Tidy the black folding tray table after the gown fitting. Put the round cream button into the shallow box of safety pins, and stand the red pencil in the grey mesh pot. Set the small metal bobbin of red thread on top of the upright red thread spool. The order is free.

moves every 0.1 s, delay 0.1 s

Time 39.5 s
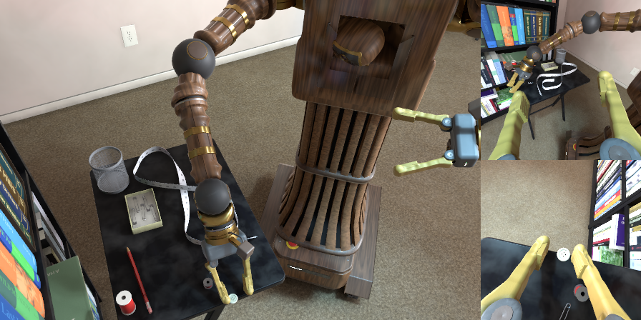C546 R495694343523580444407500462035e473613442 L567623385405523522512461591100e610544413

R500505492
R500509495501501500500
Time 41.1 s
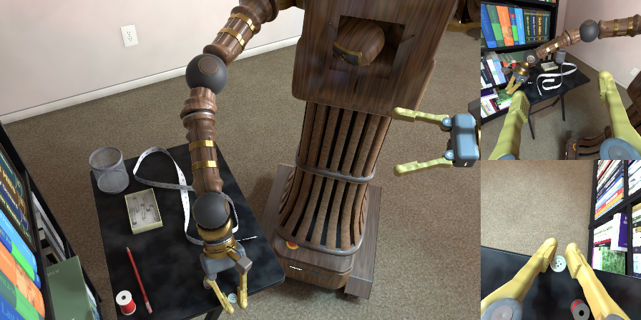C546 R494700339523580445407500463013e479620440 L567623385405523522512461591100e610544413

R501486506
R497477508
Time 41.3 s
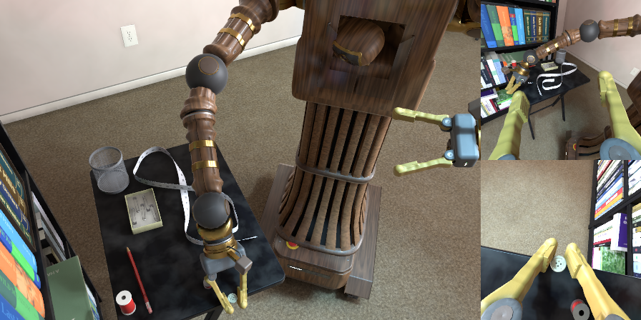C546 R494700339523580445407500463013e479620440 L567623385405523522512461591100e610544413

R487468516500503501500
R476465527499507501500
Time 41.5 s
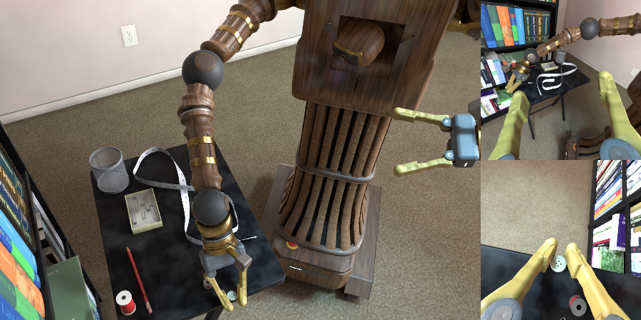C546 R493696340522580444407500463013e475615441 L567623385405523522512461591100e610544413

R465469539499512500500
R458475548499516500500
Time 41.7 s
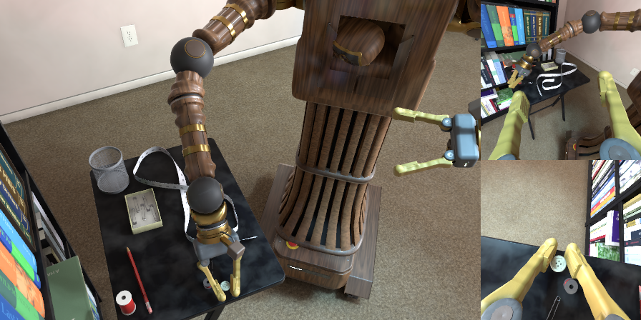C546 R487690345518580443405500469013e468608445 L567623385405523522512461591100e610544413

R454483554499519500500
R453490557499520500500
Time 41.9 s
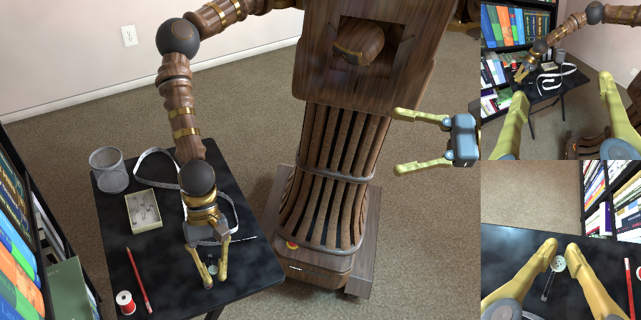C546 R479687353513579441402500479013e462599450 L567623385405523522512461591100e610544413

R452495557499521499500
R450497556498521499500
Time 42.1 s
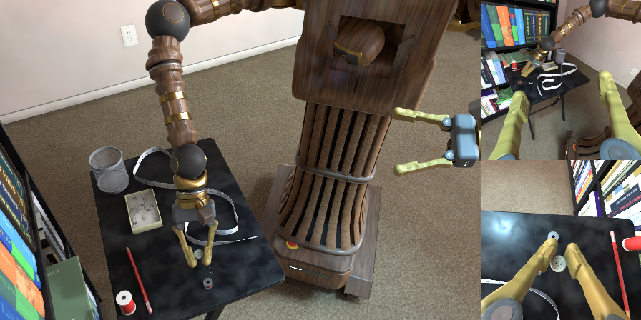C546 R473686359507579439401499487013e459596453 L567623385405523522512461591100e610544413

R449498556498521500500
R449497554498520501500
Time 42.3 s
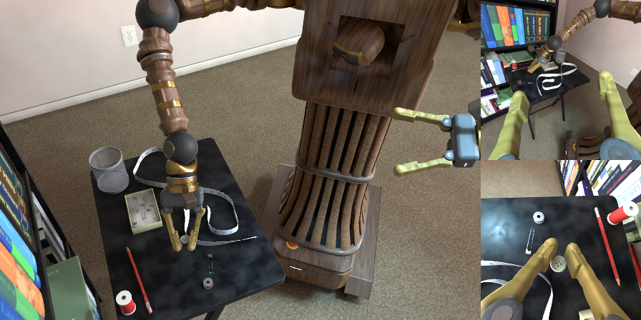C546 R462685370499578437400500502013e449597468 L567623385405523522512461591100e610544413

R449497552498520501500
R450498551498520501500
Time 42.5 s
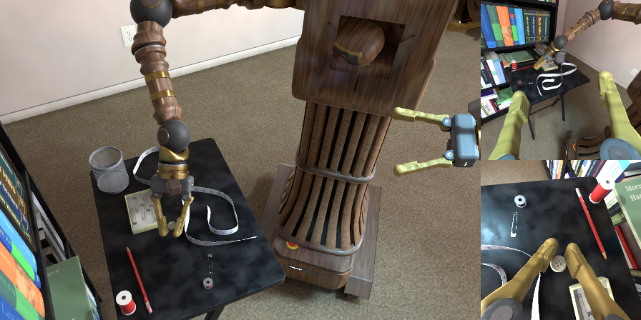C546 R453685378491577437401499514013e445599478 L567623385405523522512461591100e610544413

R454500547498518500500
R459502542498515501500
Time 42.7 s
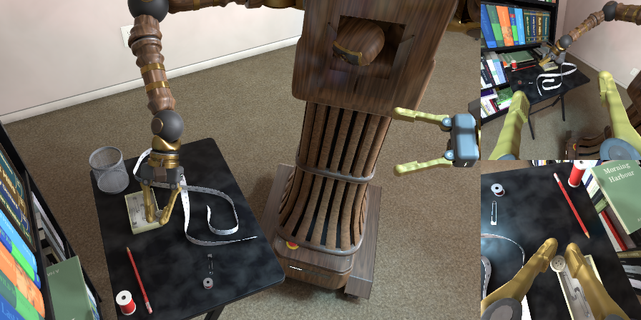C546 R445685386484576438403499524013e443600486 L567623385405523522512461591100e610544413

R468503534499510500500
R476503527
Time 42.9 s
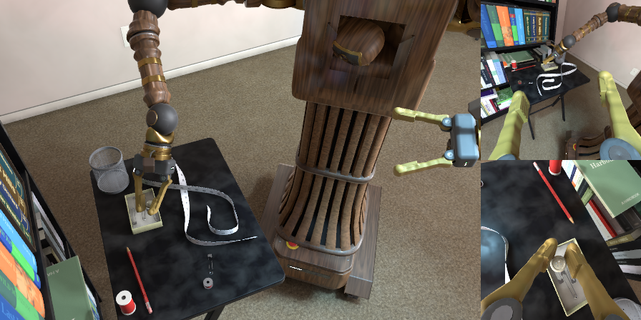C546 R439685392479576438405499531013e442601492 L567623385405523522512461591100e610544413

R486502517500502500500
hold
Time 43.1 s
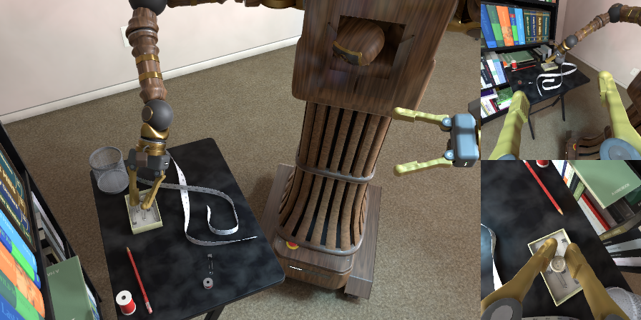C546 R436686396478576438406500533013e441601495 L567623385405523522512461591100e610544413

R498500504
hold
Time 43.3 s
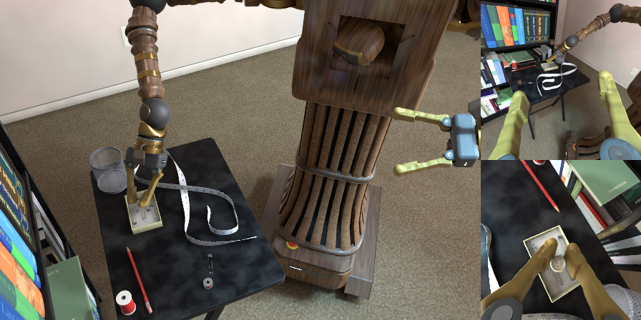C546 R435686396478576438406500533013e441601495 L567623385405523522512461591100e610544413

hold
hold
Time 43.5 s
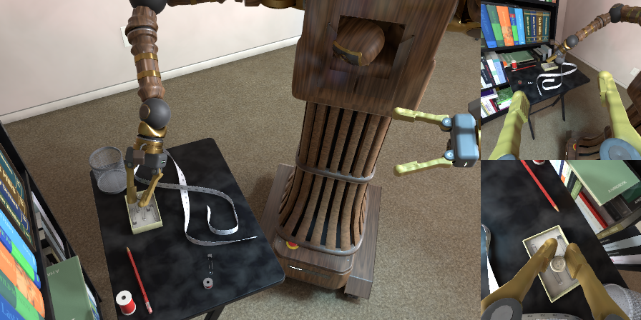C546 R435686396478576438406499533013e441601496 L567623385405523522512461591100e610544413

hold
R502501502
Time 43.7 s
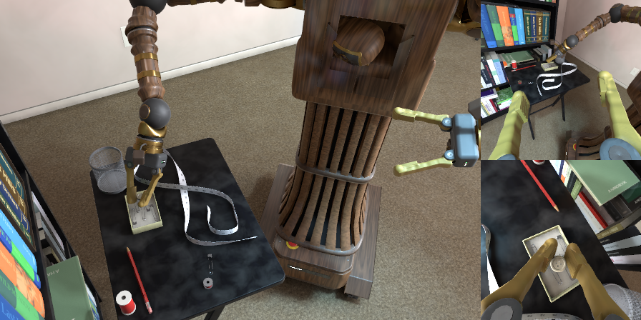C546 R435686396478576438406499533013e441601496 L567623385405523522512461591100e610544413

hold
hold
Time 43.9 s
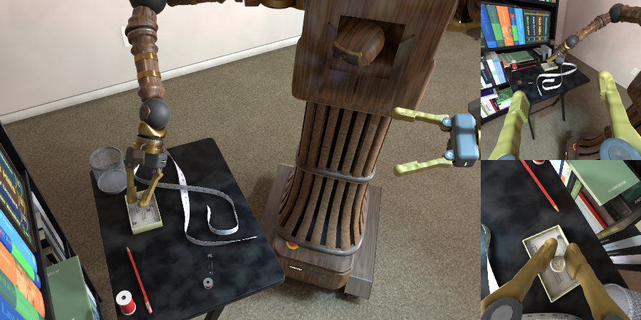C546 R435686396478576438406500533013e441601496 L567623385405523522512461591100e610544413

hold
hold
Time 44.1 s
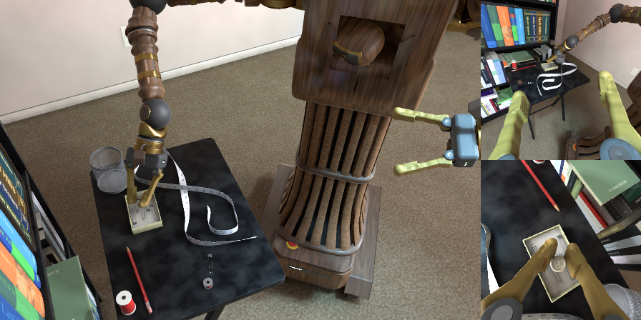C546 R435686396478576438406499533013e441601495 L567623385405523522512461591100e610544413

R501506502
R501513502
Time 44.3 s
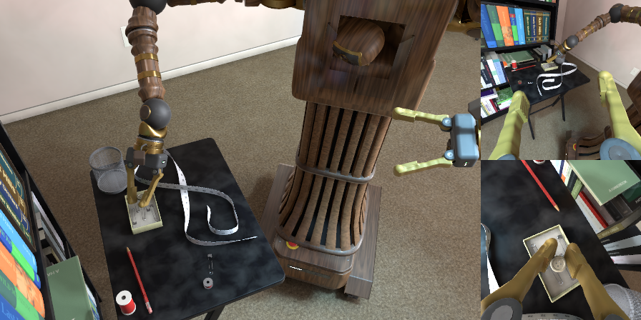C546 R435686396478576438406499533013e441601495 L567623385405523522512461591100e610544413

R501517502
R501516502
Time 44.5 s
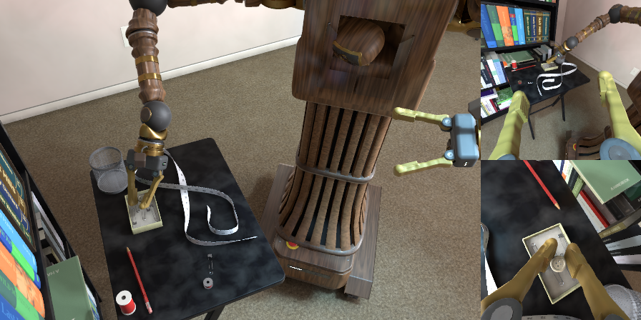C546 R435689396478576439406499533013e442602494 L567623385405523522512461591100e610544413

R502511502
R502506502500500500510
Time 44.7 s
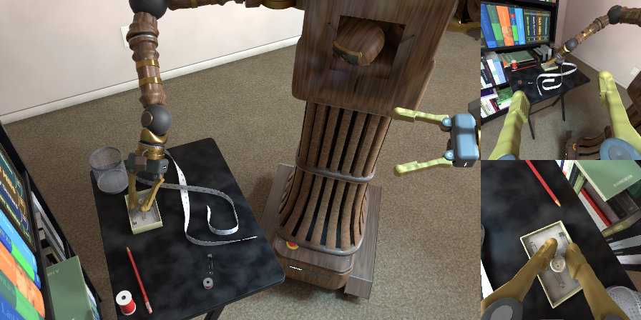C546 R435692396478576438406499533013e442603493 L567623385405523522512461591100e610544413

hold
hold
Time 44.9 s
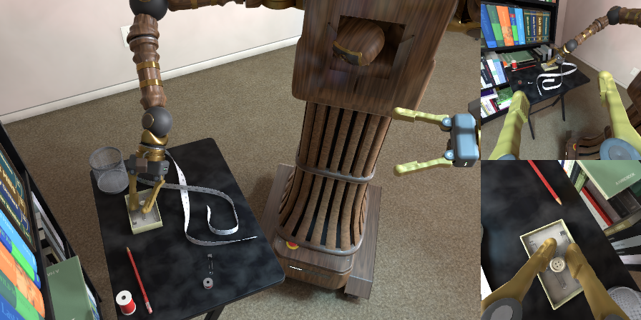C546 R435692396478576438406500533023e442604493 L567623385405523522512461591100e610544413

hold
hold
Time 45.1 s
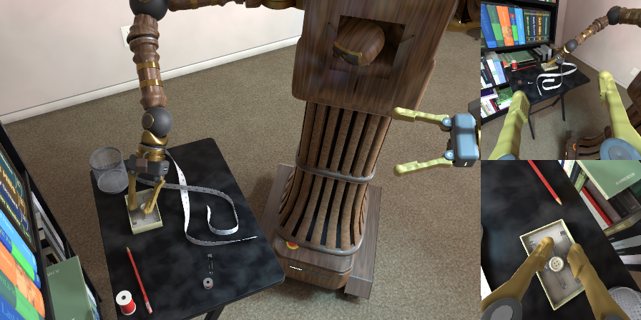C546 R435692396478576438406500533023e442604493 L567623385405523522512461591100e610544413

hold
R505490498
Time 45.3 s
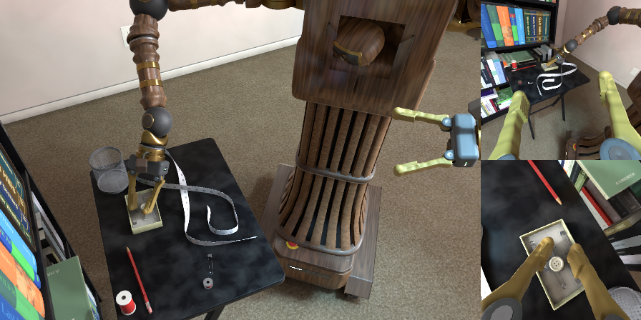C546 R435692396478576438406500533023e442604493 L567623385405523522512461591100e610544413

R511482492499500500517
R523477479497499501500
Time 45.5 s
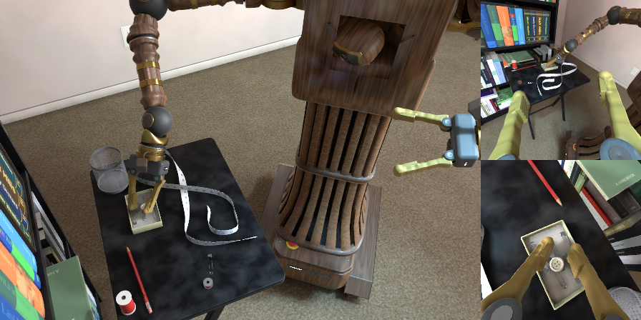C546 R436690395478576438406500533024e442603493 L567623385405523522512461591100e610544413

R535479467494498502500
R544483456492498502500
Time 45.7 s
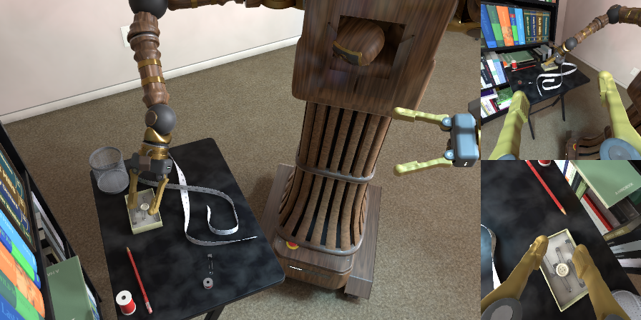C546 R441686390478574436405500532040e442602490 L567623385405523522512461591100e610544413

R549488451491498503500
R551491449491498503500
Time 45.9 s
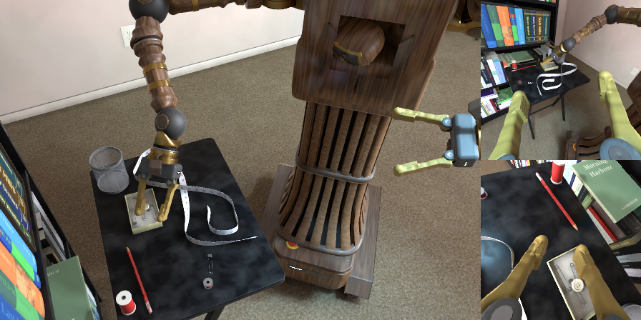C546 R449684382478570432405500531040e444604484 L567623385405523522511461591100e610544413

R552494448490497503500
R552496449490497503500
